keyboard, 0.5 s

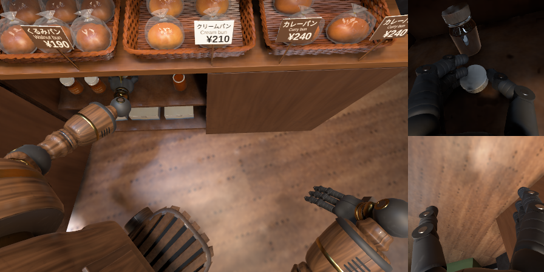R 394 706 -34, 0 100 0, -68 0 74, 126, tips 0 -75 145, 23 74 147, 0 74 147, -23 74 147. L -360 843 553, -18 37 91, 95 32 6, 29, tips 0 26 143, 23 -21 145, 0 -21 145, -23 -31 147. Camera 1254, 0 96 29, 100 0 0

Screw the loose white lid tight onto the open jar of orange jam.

L> r25 z4 thumb 0 11 3 index 0 -3 1 middle 0 -3 1 ring 0 -5 1
